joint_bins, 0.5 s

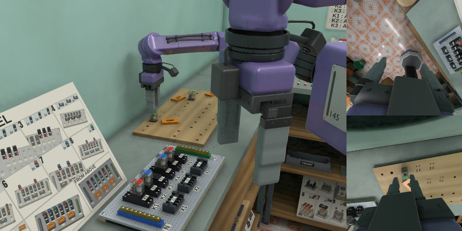R joints 108 83 70 81 -53 -107 69, 466 -574 81, 0 1 -100, -60 -80 0, 31. L joints 155 16 19 74 11 -105 46, 541 248 331, 0 0 -100, 0 -100 0, 94. Torso joints 723. Camera 743 604 549, -26 -88 -39, -96 29 1

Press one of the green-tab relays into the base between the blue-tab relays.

128 128 127 127 127 130 126 84 128 128 128 128 128 128 128 255 128
